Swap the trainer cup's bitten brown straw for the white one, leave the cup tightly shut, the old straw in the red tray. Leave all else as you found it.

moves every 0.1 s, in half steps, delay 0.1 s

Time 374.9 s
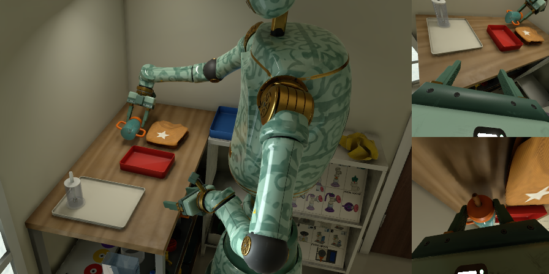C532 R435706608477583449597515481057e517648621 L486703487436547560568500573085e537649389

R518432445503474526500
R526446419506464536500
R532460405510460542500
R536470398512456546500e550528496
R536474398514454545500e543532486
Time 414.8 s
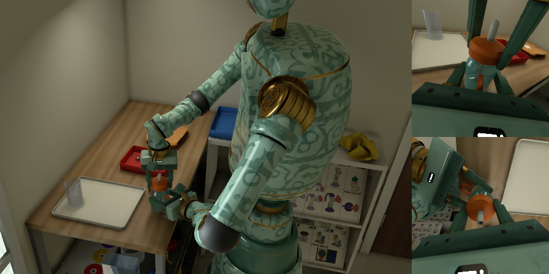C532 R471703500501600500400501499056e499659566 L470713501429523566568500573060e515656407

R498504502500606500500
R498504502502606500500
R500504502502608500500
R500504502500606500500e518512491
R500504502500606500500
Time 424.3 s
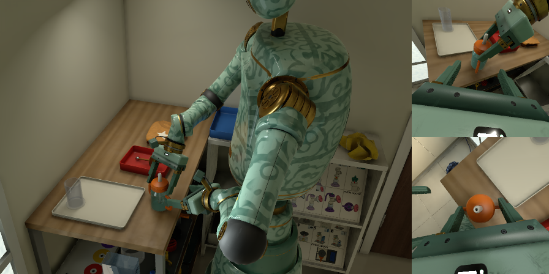C532 R470704499467583455420500560078e514666590 L490695481436549559568500573084e524636384

R500496498483498513500 L514486489494500492500
R500498500492500504500 L504494498
hold
hold
R500500498500502500500 L500500500
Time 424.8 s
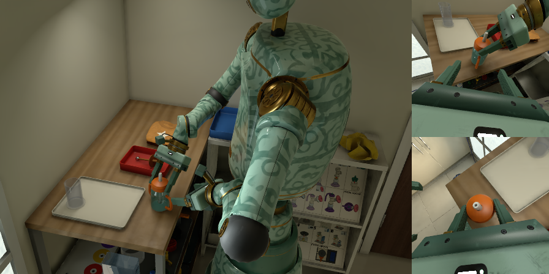C532 R470703499462577448419500559057e518666594 L492693480438553558568500573084e524634383

hold
hold
hold
R500470500500502500500
R498442504500504500500
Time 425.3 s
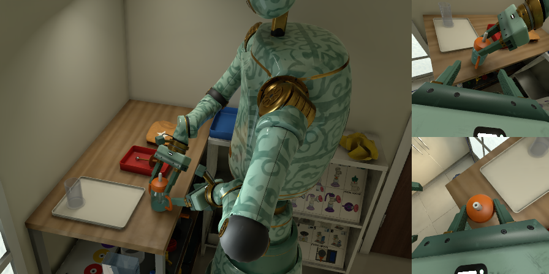C532 R470701499462577449420500560057e517667594 L492693480438553558568500573084e524634383

R487430521500510500500
R474436541500516500500
R459460566500520500500
R448486584500522500500
R442498593500524500500
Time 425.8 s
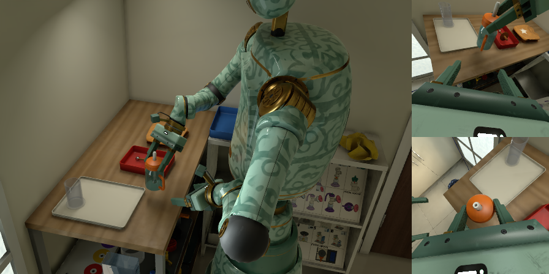C532 R463688510455577454428500570057e515664598 L492693480438553558568500573084e524634383

R442500593500524500500
R440500595500526502500
R442500595500526502500
R442500595500524500500
R442500595500524500500
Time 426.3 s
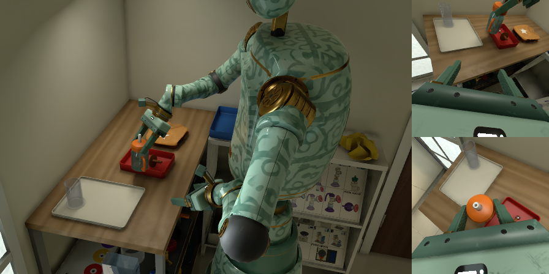C532 R446688538445577467448500586057e519656614 L492693480438553558568500573084e524634383

R442500597500526500500
R444500595502526500500
R442498597502524502500
R442498597500524502500
R444500597500526500500
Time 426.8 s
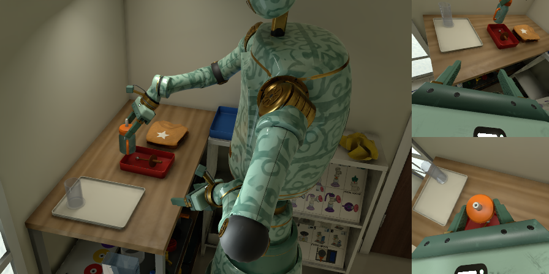C532 R430689564439577480469500595057e520650621 L492693480438553558568500573084e524634383

R444500597500526500500e491480514
R444498595500526500500e486480511
R444498595502526500500
R444498597502526502500
R448502592500524502500
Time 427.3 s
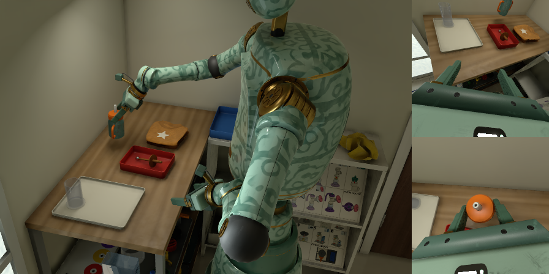C532 R417689588437577494491500600057e517646623 L492693480438553558568500573084e524634383

R457522576500522500500
R468546553500518500500
R483556529502510502500
R496554506502504502500
R502542498
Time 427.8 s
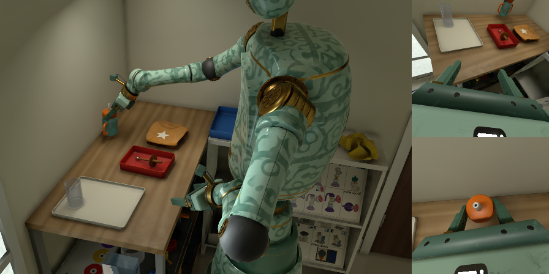C532 R408700603436577504506500600057e513648618 L492693480438553558568500573084e524634383

R502526498
R502514498
hold
hold
R500500500
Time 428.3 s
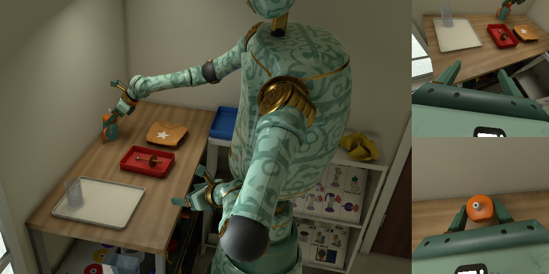C532 R408703603435576504506500600057e513649617 L492693480438553558568500573084e524634383

hold
hold
hold
R500500500500500500528
hold
hold
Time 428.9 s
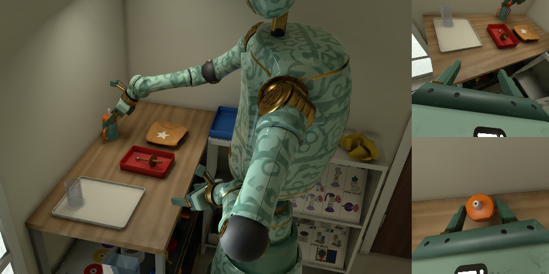C532 R408703603436577504506500600081e512649617 L492693480438553558568500573084e524634383

hold
R502498500
R516484497
R534466497
R548444496
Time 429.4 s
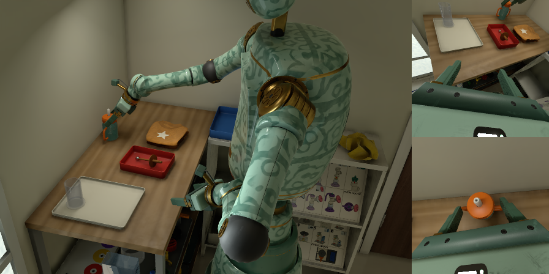C532 R411700603436576504506500600085e516648620 L492693480438553558568500573084e524634383

R552424496
R550416496500500498500
R546418498
R538430498
R530446499
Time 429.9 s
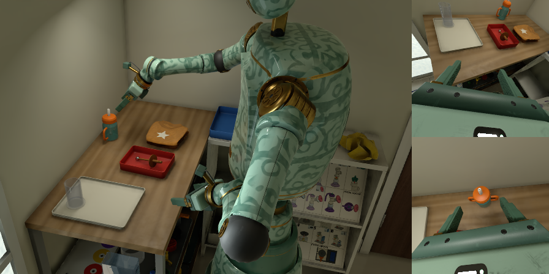C532 R424679602436577505506499600085e524640631 L492693480438553558568500573084e524634383

R518470499
R506488500
hold
hold
hold
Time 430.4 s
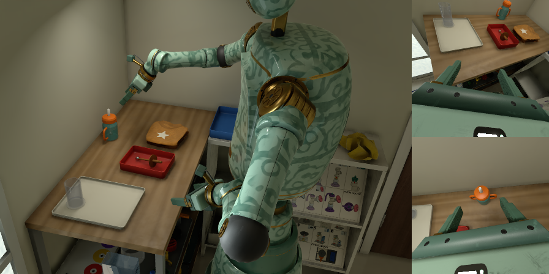C532 R426676602436577504506499600085e525638633 L492693480438553558568500573084e524634383

hold
R500498500
hold
hold
hold
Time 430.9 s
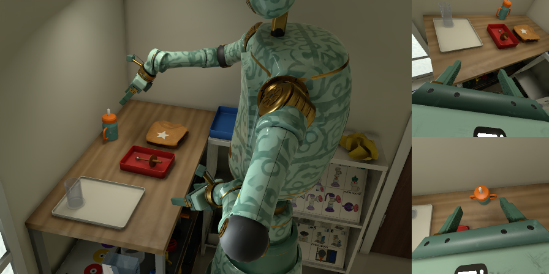C532 R426675602436577504506500600085e525638633 L492693480438553558568500573084e524634383

hold
